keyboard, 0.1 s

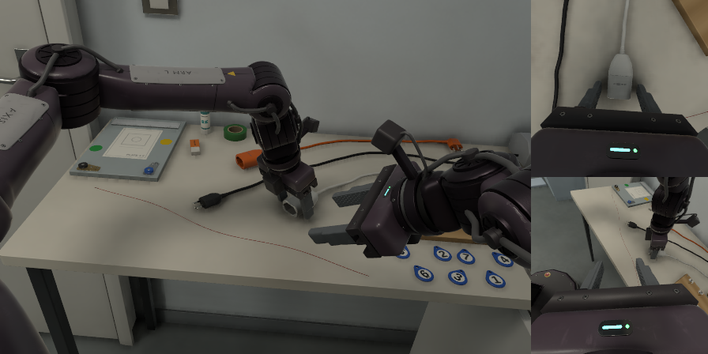R 102 357 448, -57 61 56, 52 -26 81, 59. L 81 527 701, 25 94 23, 67 0 -74, 64. Camera 549, 2 55 83, 100 -4 0

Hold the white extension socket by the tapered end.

L> x40
